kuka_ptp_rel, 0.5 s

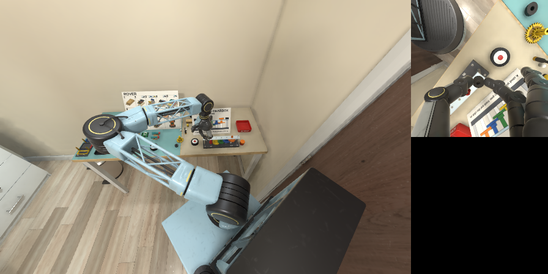R joints -33 76 -89 130 -100 -80 83, 488 -232 903, 0 0 -100, 100 2 0, 21, tips 0 -25 176, 30 96 176, 0 19 177, -30 95 176. Torso joints 488. Base. Camera 0 155 1635, 50 -41 -77, -63 -78 0

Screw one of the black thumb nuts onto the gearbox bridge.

PTP_REL {A1 -0.37, A2 -0.67, A3 -0.91, A4 -0.08, A5 -1.09, A6 -0.27, A7 -0.31}
GRIP(36.6)
SET_thumb({thumb_x 0.0, thumb_y -7.8, thumb_z 0.2})
SET_index({index_x 0.0, index_y 12.6, index_z -7.5})
SET_middle({middle_x 0.0, middle_y 9.2, middle_z 0.4})
SET_ring({ring_x 0.0, ring_y 14.7, ring_z -8.1})
SET_base({forward 0.2, left 0.0, turn_left -0.04})
